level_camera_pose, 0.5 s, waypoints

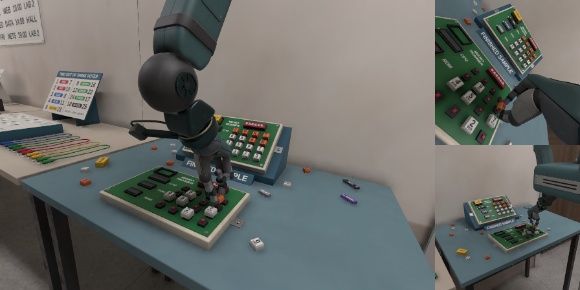R 12 214 377, 16 98 -9, 48 0 88, 6, tips 15 32 124, 15 62 125, 6 44 73. Base. Camera 272, 2 29 96, 100 -5 0
R503553344516598491548500588006t500500500i500500500m500500500 B500500500

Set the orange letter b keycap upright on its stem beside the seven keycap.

R503554344517598491548500588004t500500501i500498500
